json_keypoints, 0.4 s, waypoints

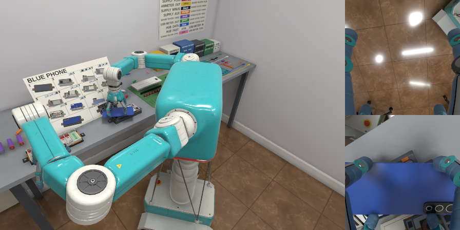R 407 -42 65, 1 1 -100, 94 -35 0, 96, tips 0 -54 123, 54 0 123, 0 56 123, -55 0 123. L 422 412 155, 0 0 -100, 0 -100 0, 126, tips 0 73 123, 73 0 123, 0 -73 123, -73 0 123. Base. Camera -12 762 729, 11 -78 -62, -98 -19 6
{"right": {"points": [406.2, -42.5, 184.7, 352.3, -21.5, 64.5, 461.5, -62.2, 65.0], "thumb": [0.0, -53.8, 123.4], "index": [54.2, 0.0, 123.5], "middle": [0.0, 56.1, 123.3], "ring": [-55.2, 0.0, 123.0]}, "left": {"points": [422.6, 412.3, 275.5, 422.4, 339.2, 155.5, 422.4, 485.3, 155.4], "thumb": [0.0, 72.7, 123.1], "index": [72.8, 0.0, 123.1], "middle": [0.0, -72.8, 123.1], "ring": [-72.8, 0.0, 123.1]}, "base": [0.0, 0.0, 0.000]}

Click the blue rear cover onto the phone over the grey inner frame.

{"right": {"points": [397.5, -65.8, 183.5, 347.0, -62.5, 63.5, 448.5, -68.8, 63.6], "thumb": [0.0, -42.8, 123.2], "index": [35.5, 0.0, 123.1], "middle": [0.0, 36.6, 123.1], "ring": [-35.8, 0.0, 122.8]}, "left": {"points": [422.4, 412.2, 275.5, 422.3, 339.1, 155.6, 422.3, 485.2, 155.5]}}
